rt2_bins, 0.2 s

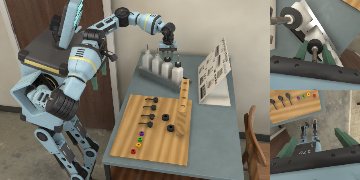R 318 -181 433, 0 0 -100, 0 -100 0, 110. L 543 449 192, 0 0 -100, -98 -20 0, 40. Base. Camera 741 -1183 1172, -20 77 -60, 97 23 -4

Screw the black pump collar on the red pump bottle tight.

0 128 128 128 128 128 128 0 128 128 127 128 128 43 183 128 128 128
